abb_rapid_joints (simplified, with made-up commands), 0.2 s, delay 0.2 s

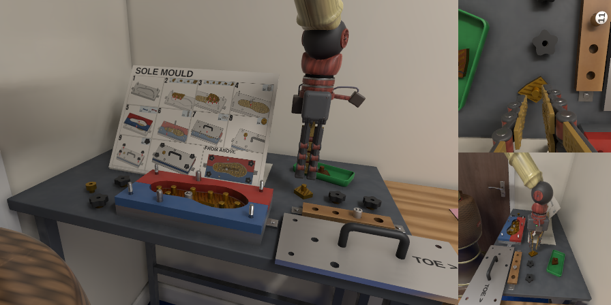R joints 27 34 29 71 0 45 -117, 633 -308 68, 1 0 -100, -100 2 -1, 20. Torso joints 246. Camera 17 -252 320, 92 19 -35, 21 -98 3
MoveAbsJ [27.3,33.9,29.2,70.9,0.5,45.2,-116.7], v10, fine, tool0;
g_MoveTo 19.7;
Set_torso [246.0];

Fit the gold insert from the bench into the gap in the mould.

MoveAbsJ [27.2,35.8,29.9,70.2,-0.1,43.5,-115.9], v100, fine, tool0;
